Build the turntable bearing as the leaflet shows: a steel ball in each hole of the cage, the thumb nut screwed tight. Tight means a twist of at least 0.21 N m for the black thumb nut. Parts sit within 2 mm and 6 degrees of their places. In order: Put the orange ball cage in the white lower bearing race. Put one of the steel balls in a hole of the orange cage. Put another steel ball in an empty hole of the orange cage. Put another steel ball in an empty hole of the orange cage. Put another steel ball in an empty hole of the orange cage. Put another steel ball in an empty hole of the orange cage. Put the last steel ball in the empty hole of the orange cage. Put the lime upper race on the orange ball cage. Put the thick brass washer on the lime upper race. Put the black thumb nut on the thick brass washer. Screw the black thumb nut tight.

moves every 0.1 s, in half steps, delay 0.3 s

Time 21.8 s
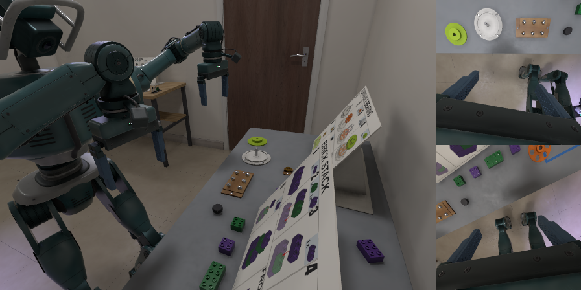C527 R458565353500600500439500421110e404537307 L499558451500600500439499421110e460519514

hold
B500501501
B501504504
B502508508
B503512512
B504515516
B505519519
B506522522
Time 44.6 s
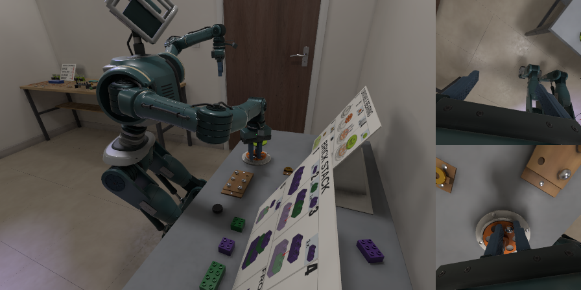C527 R535619450500600500404500473021e498553385 L507558581500600499493499400110e440520612

R470418469499488502500
R455434452499478502500
R441464439500472500500
R436496433500472500500
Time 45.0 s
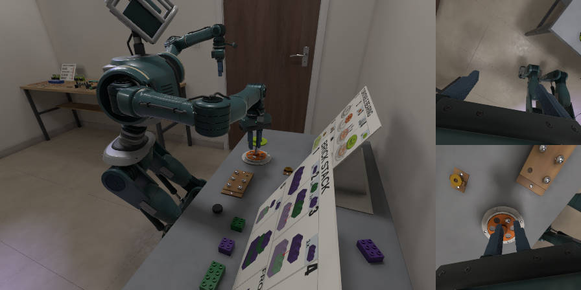C527 R532601448500600500404500471021e496544380 L507558581500600499493499400110e440520612

R443534440499474502500
R454564451499474502500
R469582467499480502500e465528471
R482584481499488502500e483524488
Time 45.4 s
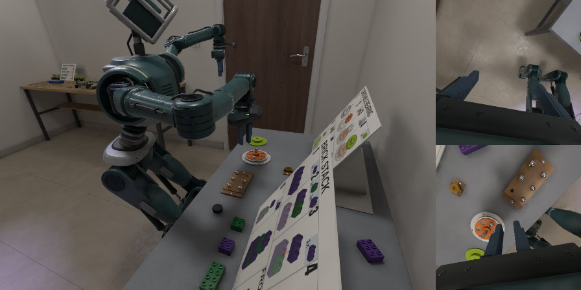C527 R520596434501600500412501452021e484544366 L506558581500600499493499400110e440520612

R492568492500494500500e493524497
R499546497500498500500
R500532500
R500526500
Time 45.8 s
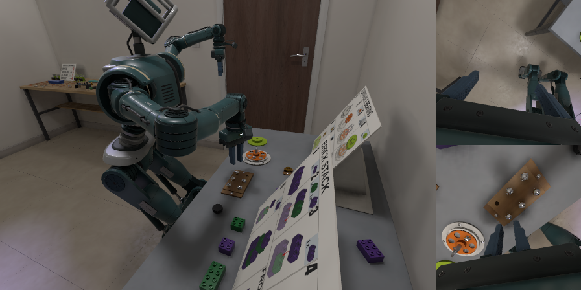C527 R514613428500600500419500441021e478550362 L507558581500600499493499400110e440520612

R500516500
hold
hold
hold
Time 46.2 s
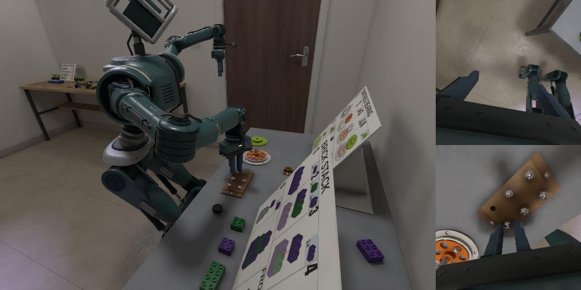C527 R514620428500600500419500441021e479553363 L507558581500600499493499400110e440520612

hold
R500500500500500500479
hold
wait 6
R500496500
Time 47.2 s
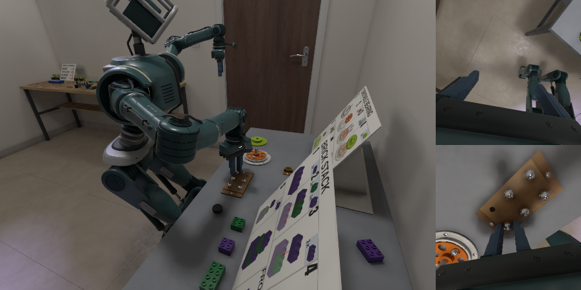C527 R514620428500600500419500441015e479553363 L507558581500600499493499400110e440520612

R500474500
R501446503
R505424509
R510408517500498500500
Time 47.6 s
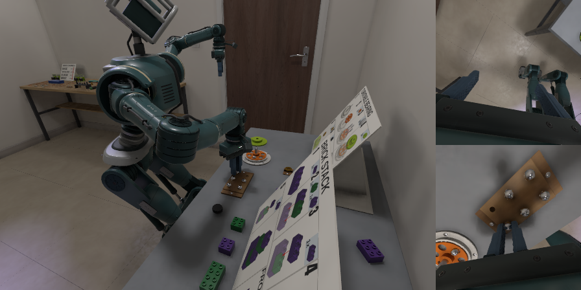C527 R514619428500600500419500441014e479552362 L507558581500600499493499400110e440520612

R516410533500490500500
R526422551500482500500
R537452571499476502500e561472560
R545482583500474500500
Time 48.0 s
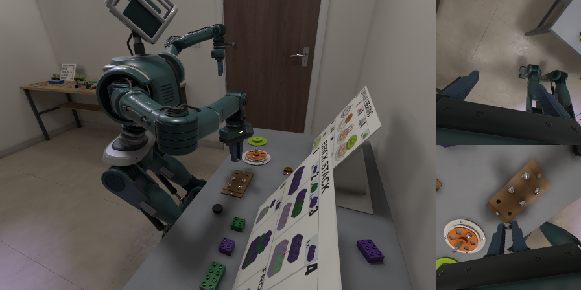C527 R516601431500600500420500440014e482545365 L507558581500600499493499400110e440520612

R546514585500472500500
R541540577500474500500
R530566557501480498500
R519584537501484498500
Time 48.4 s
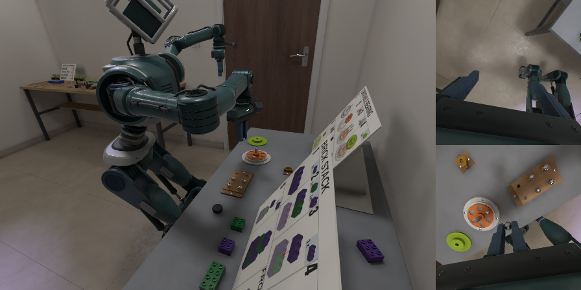C527 R524593447500600499433499426014e496542380 L507558581500600500493500400110e440520612

R510576517
R504554506
R500530500
hold
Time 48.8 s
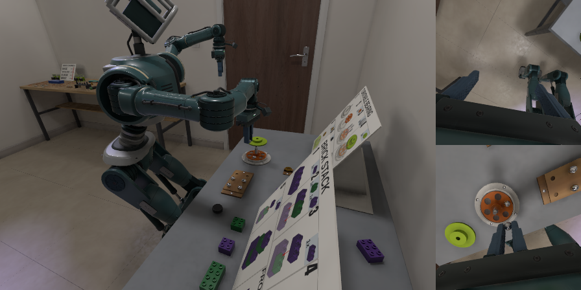C527 R529608458499600499444499417014e501549389 L507558581500600500493500400110e440520612

hold
hold
R501514498
R501528498
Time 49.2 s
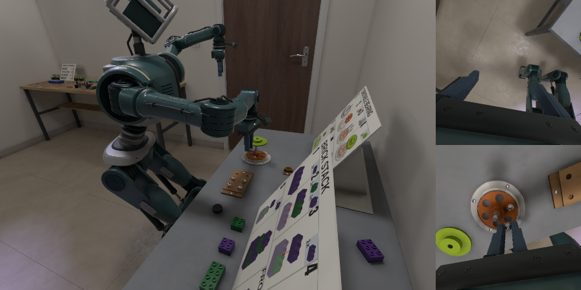C527 R529613458500600499444499417014e501551389 L507558581500600499493499400110e440520612

R498528499
R498522499
R500512500
hold
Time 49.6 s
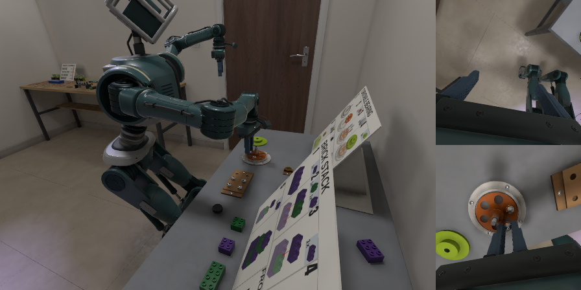C527 R529617458500600499444499417014e500553389 L507558581500600499493499400110e440520612

hold
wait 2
R500500500500500500515
R500500500500500500507
hold
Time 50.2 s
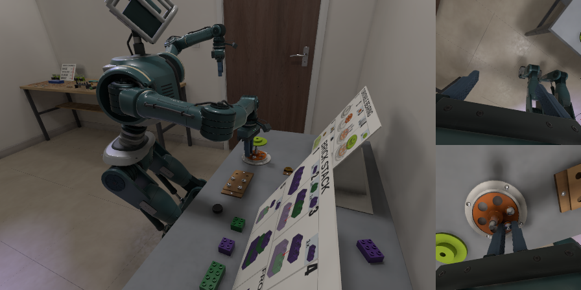C527 R529619458500600499444499417014e500554389 L507558581500600499493499400110e440520612

hold
hold
hold
R496482489
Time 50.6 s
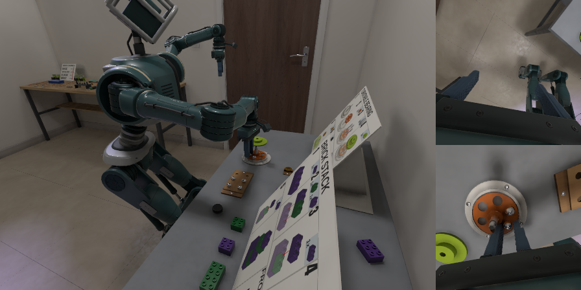C527 R529619458500600499444499417021e500554389 L507558581500600499493499400110e440520612

R494466473
R489468445
R483482420
R479494408502500501500
R478498405
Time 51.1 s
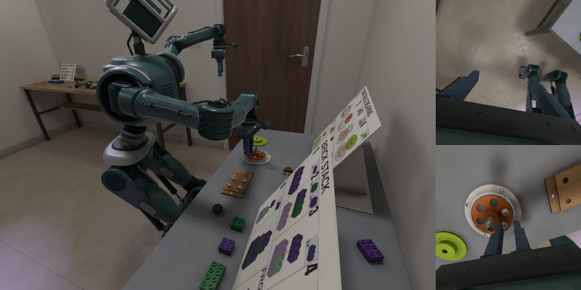C527 R528614452500600499444500417021e497551383 L507558582500600499493499400110e440520612

R478500405
R477502407e433490438
R478506410e436488448
R482510422
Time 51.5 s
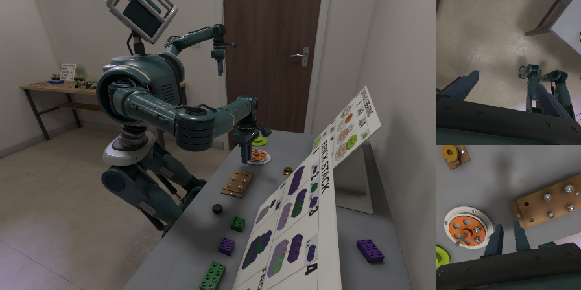C527 R524613431500600500444500417021e484550367 L507558581500600499493499400110e440520612

R489518449
R495524476
R499526493
R501526498
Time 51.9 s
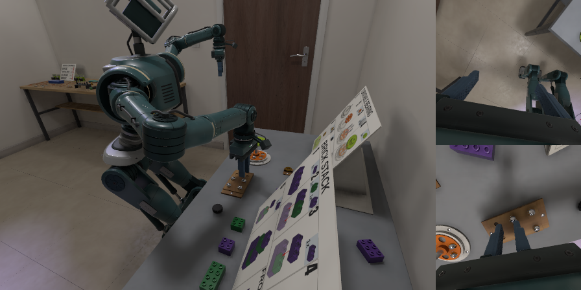C527 R520615415500600500444500417021e472549357 L506558581500600499493499400110e440520612

R500514500
R500504500
hold
hold
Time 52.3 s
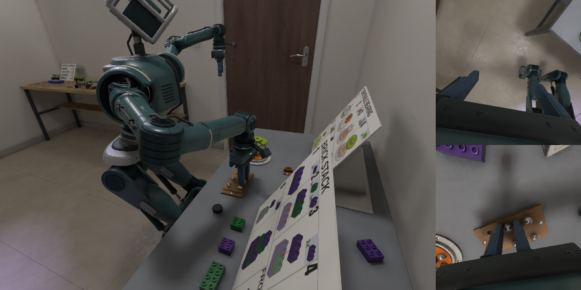C527 R520620414500600500444500417021e471550357 L507558581500600499493499400110e440520612

R500500500500500500479
hold
hold
hold
R504488506
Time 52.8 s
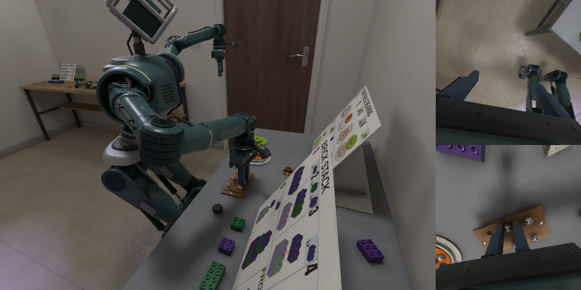C527 R520620414500600500444500417015e471550357 L507558581500600499493499400110e440520612

R509464515
R521456537
R538468567
R551482588
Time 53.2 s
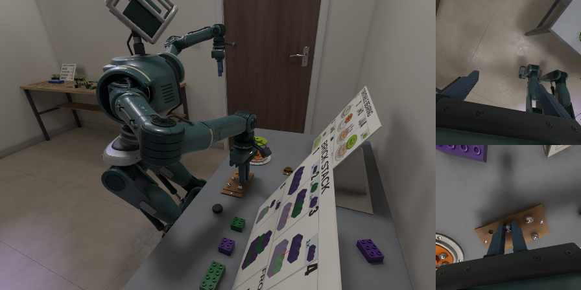C527 R521616415500600500444500417014e473549358 L507558581500600499493499400110e440520612

R554492596
R553498593e571502577
R553502593e565496581
R546504584e552500575
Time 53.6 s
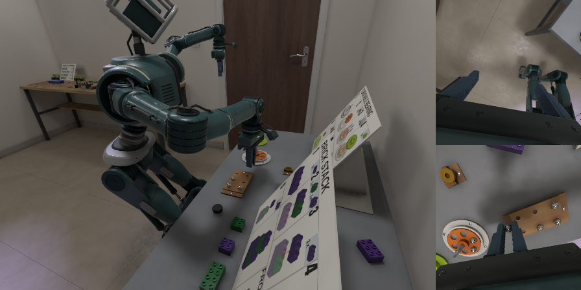C527 R530612433499600500444499417014e488549371 L507558581500600499493499400110e440520612

R534508561
R521508537
hold
R502502501
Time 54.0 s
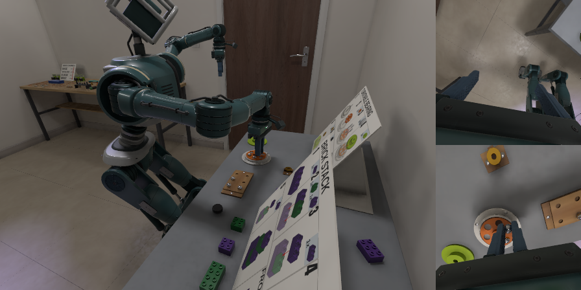C527 R540612451499600500444499417014e500550387 L507558582500600499493499400110e440520612

hold
hold
R500514500
R501526498
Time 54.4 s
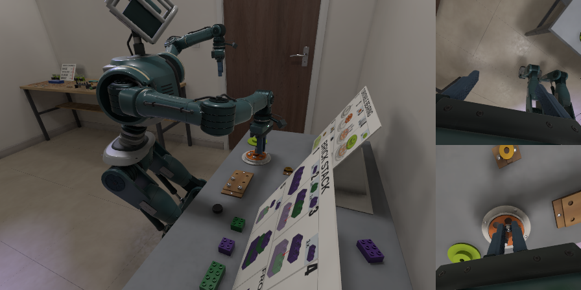C527 R541613452500600500444500417014e501550389 L506558581500600499493499400110e440520612

R501526498
R502520501
hold
R500504500
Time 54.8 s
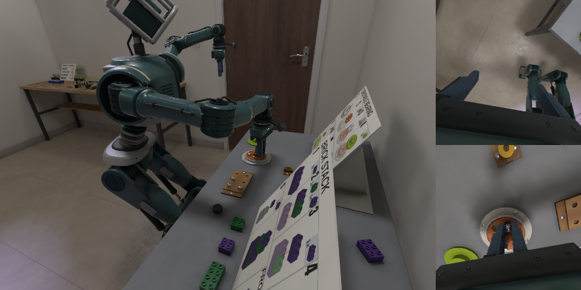C527 R541617452500600500444500417014e501552389 L507558581500600499493499400110e440520612

hold
hold
R500500500500498500514
R500500500500498500507
hold
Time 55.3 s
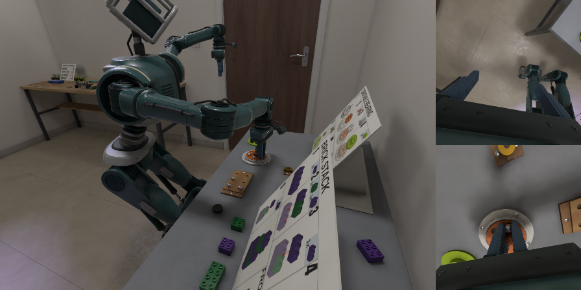C527 R541619452500600500444500417014e501553389 L507558581500600499493499400110e440520612

hold
hold
hold
R492480492500504500500
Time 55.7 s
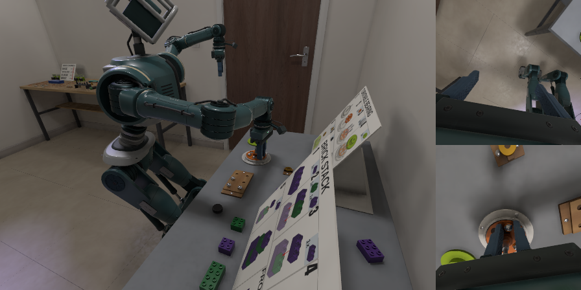C527 R541619452500600500445500416021e501553389 L507558581500600499493499400110e440520612

R482464481500508500500
R463470460501516498500
R442484442500526500500
R434494432500532500500
R433498429500534500500
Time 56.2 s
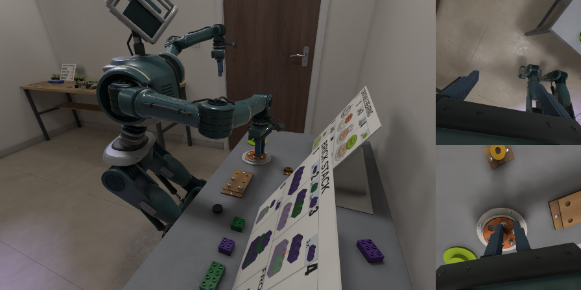C527 R537614448501600500440501420021e497550383 L507558582500600499493499400110e440520612

R431502428499532502500
R430502430499532502500
R437506435499530502500
R444510443499528502500
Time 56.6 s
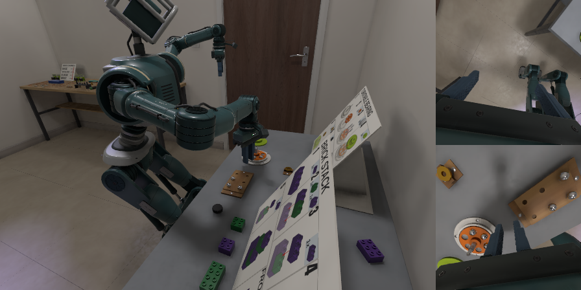C527 R522613432501600500422501438021e484549367 L507558581500600499493499400110e440520612

R462518462499520502500
R482526481500510500500
R496528494
R498524499
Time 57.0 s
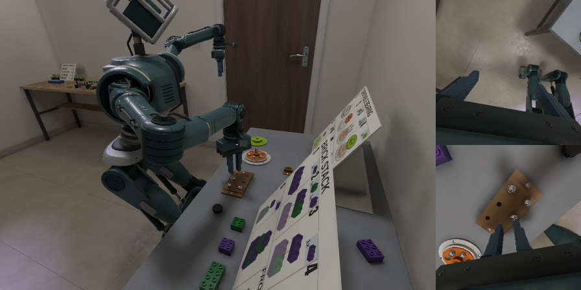C527 R511615420500600500411500454021e470550357 L506558581500600499493499400110e440520612

R500514500
hold
hold
R500500500499500502479
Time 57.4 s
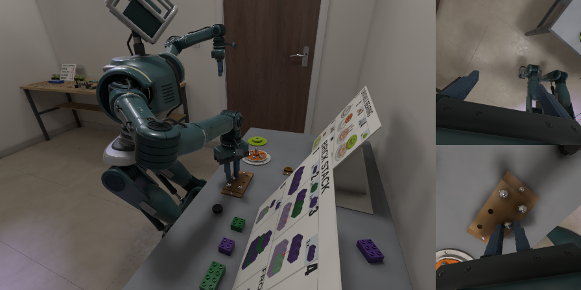C527 R510620419501600500410501456021e470552356 L507558581500600499493499400110e440520612

hold
R500500500500500500500
hold
R500496500
R501476503
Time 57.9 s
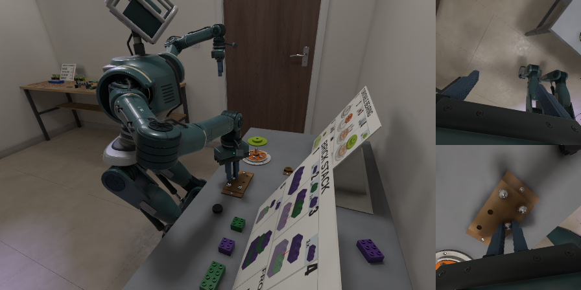C527 R510620419500600500410500456014e470552357 L507558581500600499493499400110e440520612

R503452508
R513434525e525474513
R524432545e547470527
R537452566
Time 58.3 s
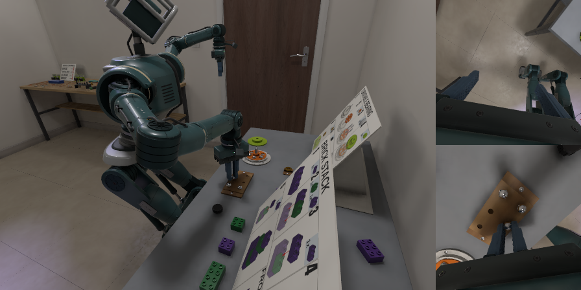C527 R510618419500600500410500456014e470551357 L507558581500600499493499400110e440520612

R543474582
R545492587
R546498590
R547500593
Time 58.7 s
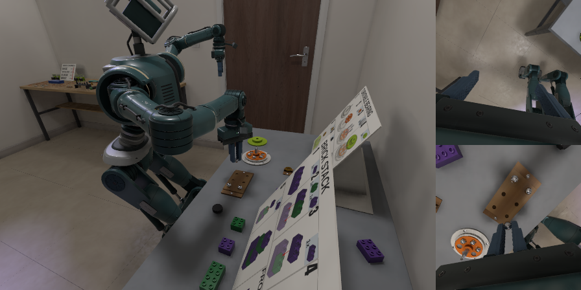C527 R516604431500600500410500456014e484546366 L506558581500600499493499400110e440520612

R546504590
R544520585
R538534573
R525542548
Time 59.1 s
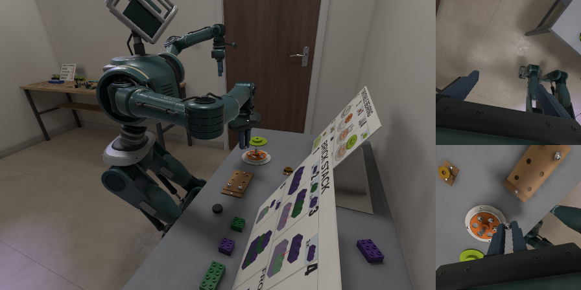C527 R526604451500600500410499456014e498547384 L507558581500600500493500400110e440520612

R511540520
R504528506
hold
hold
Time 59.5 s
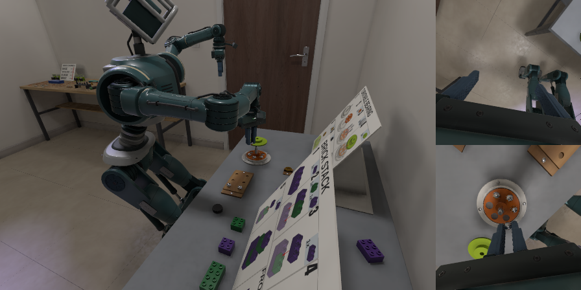C527 R533611465500600500410500456014e504551396 L507558582500600499493499400110e440520612

hold
R499514497
R499528497
R499530497
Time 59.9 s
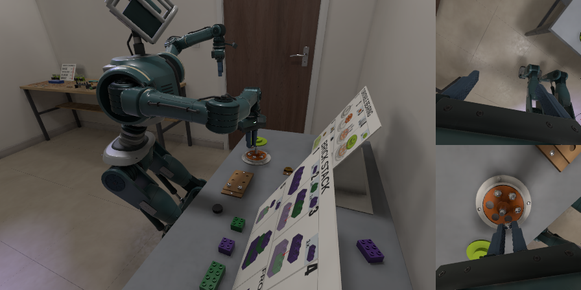C527 R533613465500600500410500456014e504552396 L507558581500600499493499400110e440520612

R500520500
R500510500
hold
hold
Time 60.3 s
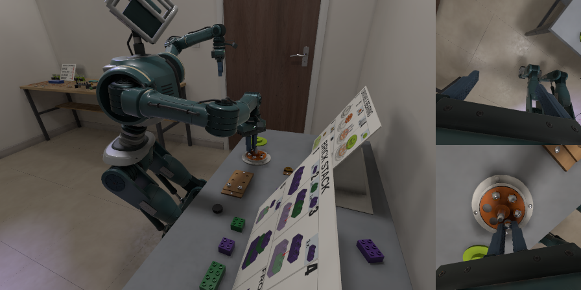C527 R533618465500600500410500456014e503554396 L507558581500600499493499400110e440520612

R500502500500500500514
R500500500500500500507
hold
hold
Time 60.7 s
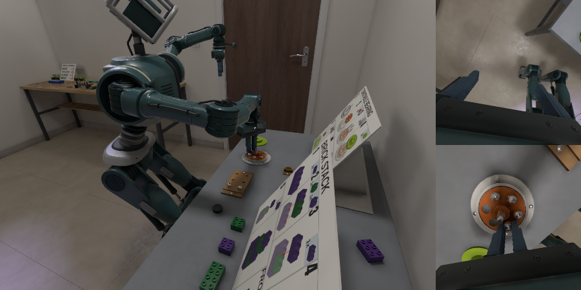C527 R533619465500600500410500456019e503555396 L507558581500600499493499400110e440520612

hold
hold
R499474497
R497446492500498500500
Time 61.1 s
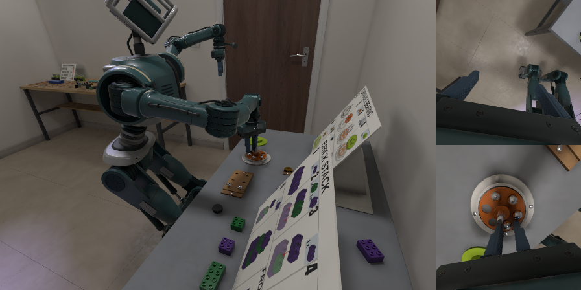C527 R533619465500600500410500456021e503555396 L507558581500600499493499400110e440520612

R492430468500490500500
R484432441500482500500e476460441
R477456418500474500500e461470424
R474482406499468502500e452484420
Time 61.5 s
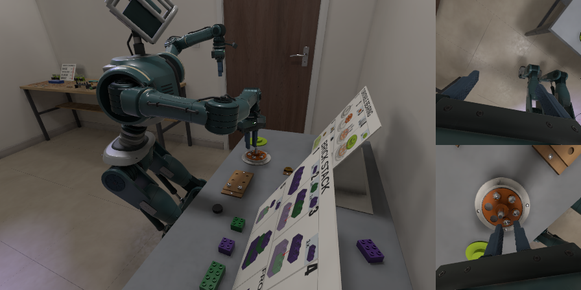C527 R532609462500600500412500453021e502550392 L507558582500600499493499400110e440520612

R471496398499464502500
R473498397500464500500
R472500398499466502500
R472502398499466502500
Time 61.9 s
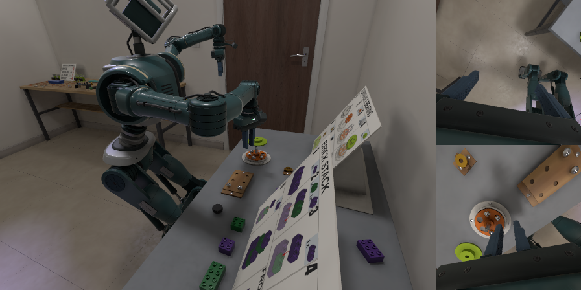C527 R527603442501600500425500434021e492545374 L507558581500600499493499400110e440520612

R471506396499466502500
R472514400499466502500
R476536415499466502500
R482558436500470500500
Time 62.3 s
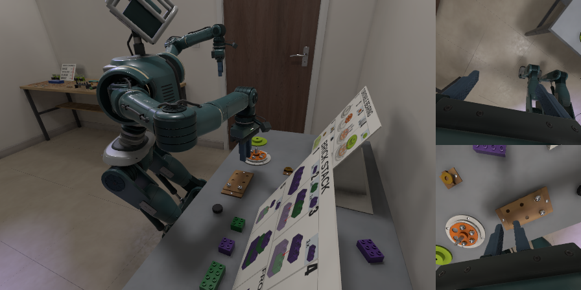C527 R521603419500600500445500416021e474545359 L507558581500600499493499400110e440520612

R489560465500482500500
R495550487
R501536498e504504502
R502528501
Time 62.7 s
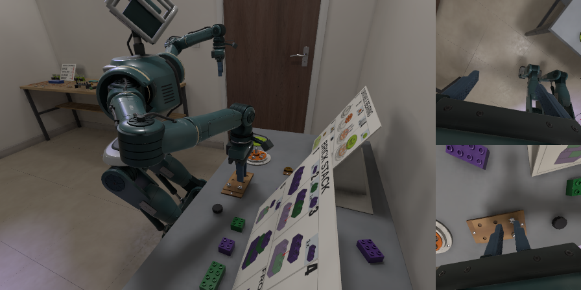C527 R517614405500600501464501407021e463548353 L506558581500600499493499400110e440520612

R500514500
hold
R500500500
hold
